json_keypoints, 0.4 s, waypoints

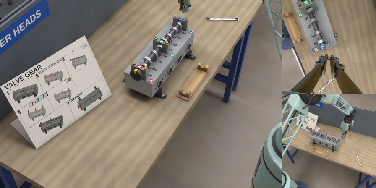R 746 -441 208, 0 0 -100, 89 -46 0, 11. Camera 59 1106 1438, 35 -58 -74, -86 -51 0
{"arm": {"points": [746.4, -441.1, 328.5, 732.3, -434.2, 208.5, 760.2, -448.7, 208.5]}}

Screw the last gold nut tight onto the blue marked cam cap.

{"arm": {"points": [756.6, -413.1, 349.2, 745.9, -411.2, 229.3, 765.7, -414.7, 229.2]}}
